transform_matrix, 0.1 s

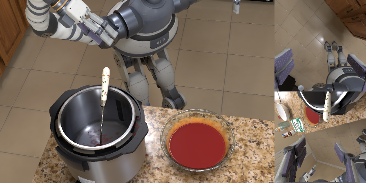R 312 -345 357, 48 44 -76, -77 -20 -61, 70. L 344 220 214, 0 0 -100, 0 -100 0, 120. Camera 1164 -701 1200, -57 30 -77, 54 84 -8
right matrix: 0.418 -0.770 0.483 0.312 -0.877 -0.203 0.436 -0.345 -0.237 -0.605 -0.760 0.357; gripper: 0.070
left matrix: 1.000 0.001 0.001 0.344 0.001 -1.000 0.000 0.220 0.001 0.000 -1.000 0.214; gripper: 0.120

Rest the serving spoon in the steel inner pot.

done
